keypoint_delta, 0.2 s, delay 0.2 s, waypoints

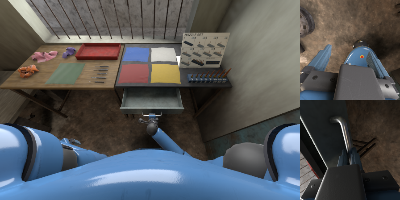R 17 794 337, 0 70 71, 0 71 -70, 12. L -549 773 79, 0 100 -1, 71 0 71, 94. Base. Head 0 58. Camera 1547, 0 85 53, 100 0 0

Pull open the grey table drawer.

R501499466500509490500492506 L499499499501499500501500500 B500500500 E498500
